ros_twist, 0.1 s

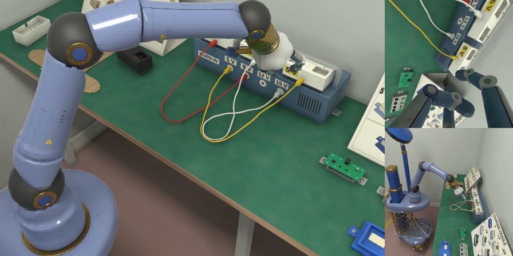R 622 -245 234, 60 -4 -80, 80 -7 60, 31, tips 0 28 102, 18 11 147, -19 10 146. Base. Camera -146 -605 877, 53 45 -72, 64 -77 -1

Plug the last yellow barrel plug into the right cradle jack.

twist: {linear: {x: -0.078, y: 0.001, z: 0.086}, angular: {x: 0.00, y: 0.00, z: 0.00}}
gripper: {position: 0.031}
thumb: {thumb_x: 0.000, thumb_y: 0.000, thumb_z: 0.000}
index: {index_x: 0.000, index_y: 0.000, index_z: 0.000}
middle: {middle_x: 0.000, middle_y: 0.000, middle_z: 0.000}
cmd_vel: {linear: {x: 0.000, y: 0.000}, angular: {z: 0.00}}
